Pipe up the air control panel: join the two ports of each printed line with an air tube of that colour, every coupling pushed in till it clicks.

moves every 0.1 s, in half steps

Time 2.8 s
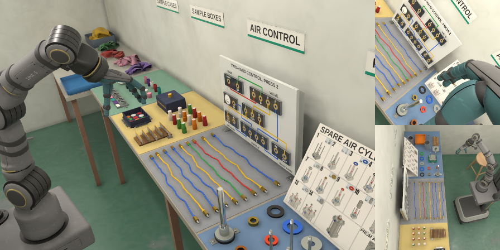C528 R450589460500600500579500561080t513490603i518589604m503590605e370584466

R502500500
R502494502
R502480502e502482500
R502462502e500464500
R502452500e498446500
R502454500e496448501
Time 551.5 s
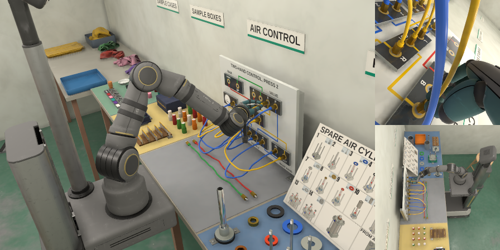C528 R547647558588510546454500589000t513533603i518547605m503544604e458591512

R527500511
hold
R520502506t500507498i499494498
Rt500508497
Rt500509497i500493498m500501502
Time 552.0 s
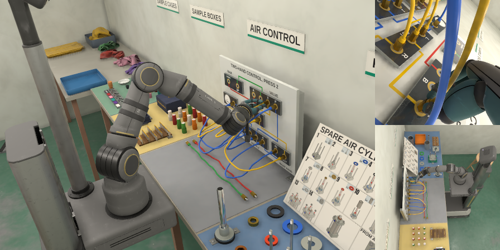C528 R549647559588510546454501589002t514531604i518547605m503543602e459592512

Rt500511496m500500501
Rt500512496i499492497
R511502502t500511496i499493497m500501501
R504502499t500504498i499498499m500505502e495502505
R497502495t499496500i500506500m500511503
R491500494t499491501i500508500m500513503
R486500493t499490501i500508500m500513503
R484498491m500508501
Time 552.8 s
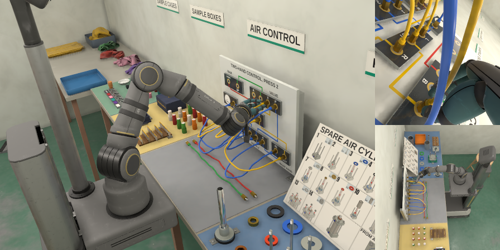C528 R548647559588510546454500589017t513525604i518555605m503555605e457591512

R486500491t500497500i500502500m500502500
R488500492
R491500494
hold
hold
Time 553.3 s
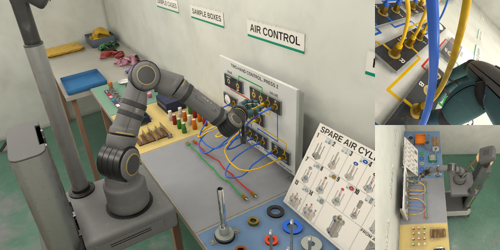C528 R545647557588510545454500589022t513522604i518557605m503557605e456590511

R500500498
hold
hold
R484484491493500514500
R468470484486500530500
R449456472479502545500
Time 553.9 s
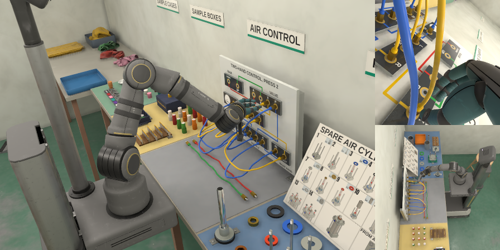C528 R543646556588517545454501589022t513522604i518557605m503557605e453587508

R441452463477506556500
R444458457478512562500
R448466456479520566500
R454476455481524565500
R458480456483528565500
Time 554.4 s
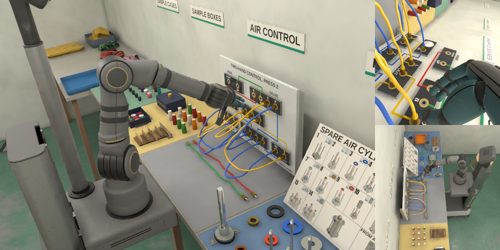C528 R530639547573561531464496593022t513522604i518557605m503557605e441577486

R462484455483530565500
R464486454483532565500
R466492454485534564500
R469502451487536564500
R475518450490540561500
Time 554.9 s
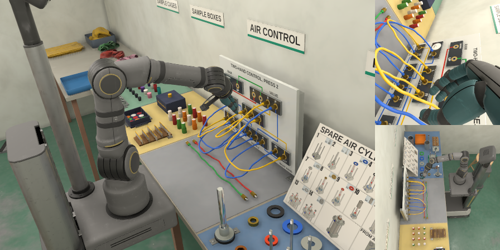C528 R522638537544589509488495599022t513522604i518557605m503557605e438576477

R481536451492544557500
R492562451498552549500
R504586452502558540500
R514608452505564532500
R521620455507568525500
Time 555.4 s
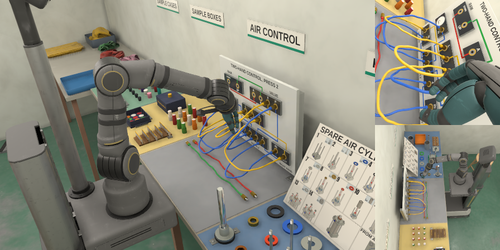C528 R521654527515599498527497596022t513522604i518557605m503557605e440576481

R525626454506570521500
R527630453508570519500e544522583
R532634457508570517500
R534638460507570513500
R540638469504566509500
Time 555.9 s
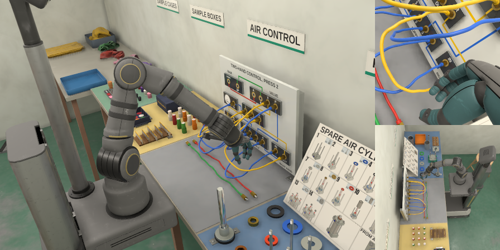C528 R526680519502600500570499571022t513522604i518557605m503557605e449581497

R542634475501562506500
R537618484500552502500
R531594491500540500500e549566567
R522558497500526498500e528546545
R512528499e512526526
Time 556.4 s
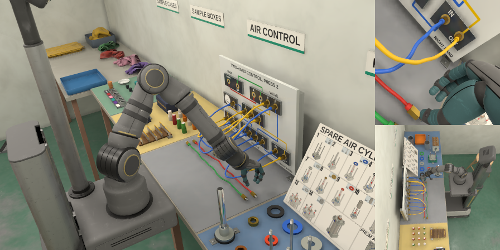C528 R533701516499600500589501546022t513522604i518557605m503557605e462594512

hold
hold
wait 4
R502500502
hold
hold
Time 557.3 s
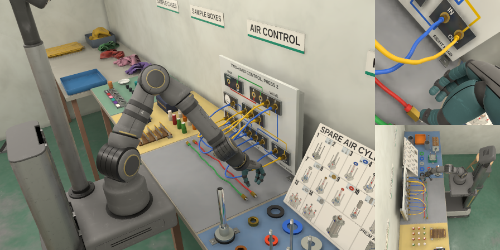C528 R533702516500600500589500545022t513522604i518557605m503557605e462595513

R500498500
hold
hold
R502520500503502505500
R504540499504502511500
R504558499505504513500
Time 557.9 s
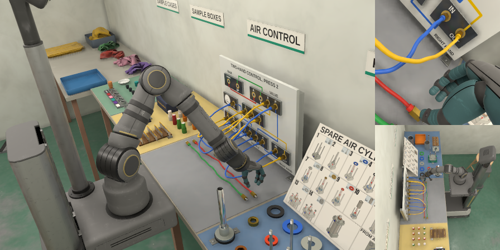C528 R533704516498600501589502545022t513522604i518557605m503557605e464596514

R504560499504502511500
R500554500
R500542500
R500526500
hold
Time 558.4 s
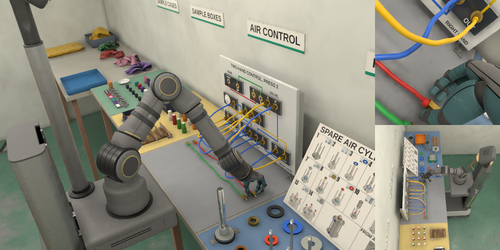C528 R534713517493600503590505544022t513522604i518556605m503556604e470603516

hold
hold
Rt500501500i500499501m500500501
Ri500497501m500497501
hold
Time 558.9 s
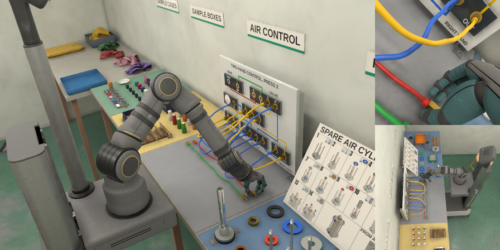C528 R534713517494600503590504544020t513522605i518555605m503555605e470603516

Ri500495500m500496501
Ri500494500m500496501
Rm500495500
Rt500504500i500496499m500499500
Rt501511498i500492497m500497499
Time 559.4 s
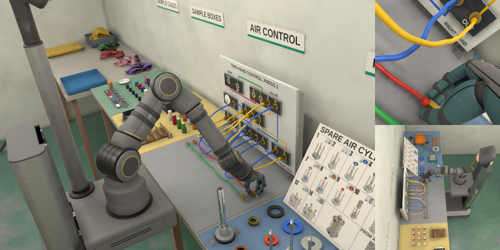C528 R534713517494600504590504544016t513523605i518553606m503551605e470603516

Rt501518495i499487495m500496498
Rt501519493i499484494m500494497
Ri499487495
Rt501515494m501493497
Rt501514495
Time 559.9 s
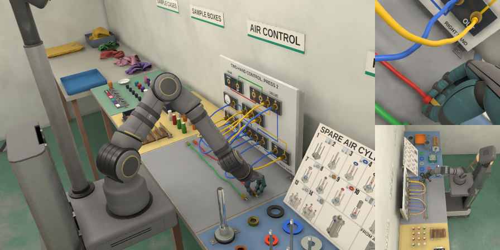C528 R534713517494600503590504544009t513529603i518551605m504551604e470603516

hold
hold
R502500500500500500500
hold
hold
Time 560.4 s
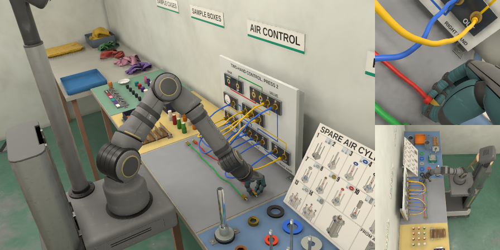C528 R534713517494600504590504544008t513528604i518549605m504549604e470604516

Rt501516494i499489496m500495498
hold
Rt501512497i499493498m500496499
Rt500503499i500498499m500499499
Rt500499500i500501500m500501500
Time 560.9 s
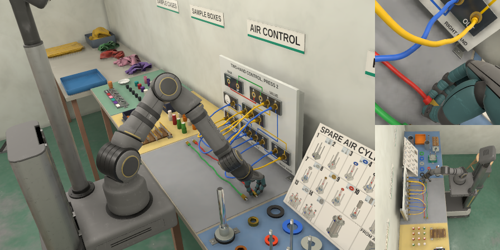C528 R534713517494600503590504544010t513527604i518549605m504550604e470603516

Rt500499500i500501500
Rt500498500i500502500m500502500
Rt500498500i500503500m500503500
Rt500497500i500504500m500503500
hold
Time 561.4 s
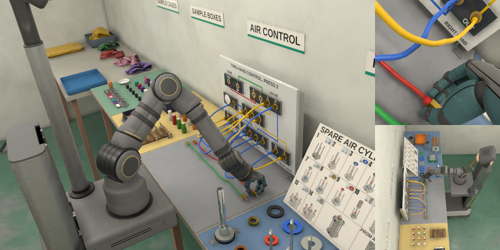C528 R534713517494600503590504544016t513524604i518553605m504553604e470603516

Rt500499500i500503500
hold
Rt500501500
Ri501500500
Ri500499500
hold
R500498498
R497488496498500502500
R495476497m500501500
R495460497t500499500i500502500m500502500
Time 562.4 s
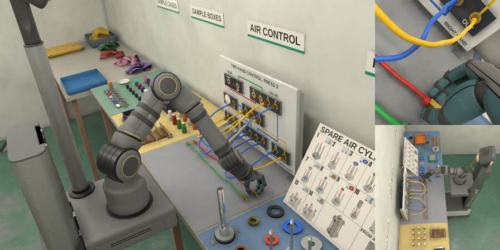C528 R534712517493600503590505544017t513524604i518553605m504554604e469602515

R498450498m500502501
R500448498i500503500
R500452498i500502501m499501501
R500468498t500499500
hold
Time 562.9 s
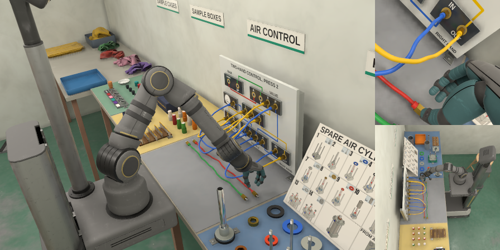C528 R533702516493600503590505544021t513523604i518557605m503556605e465595510

Rm500501500
hold
hold
R504518499498502500500
R506538501498502502500
R506556501496502503500e525544532
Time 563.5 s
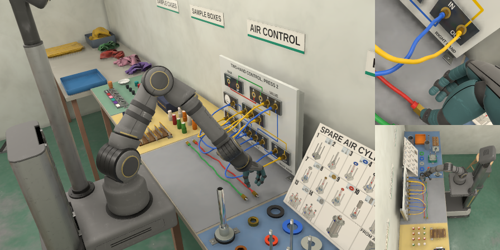C528 R533703516493600502590505544022t513522604i518557606m503557605e466596511

R504558501498502502500
R500552500
R498540500
R498526498
hold
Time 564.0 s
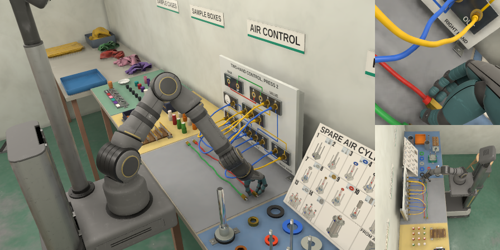C528 R534713517492600502590506542021t513522604i518556605m503556605e470603515

Ri500501500
hold
hold
Rt500504500i500496500m500497501
R497508496
